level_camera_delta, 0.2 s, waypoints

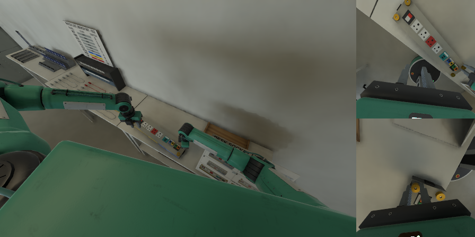R 48 800 324, 1 100 -1, -6 0 -100, 22. L -257 621 376, 0 100 -1, 100 0 -4, 32. Base. Head 14 55. Camera 856, 0 82 57, 100 0 0

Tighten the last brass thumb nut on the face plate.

R500500500500500500490 L500500500 B500500500
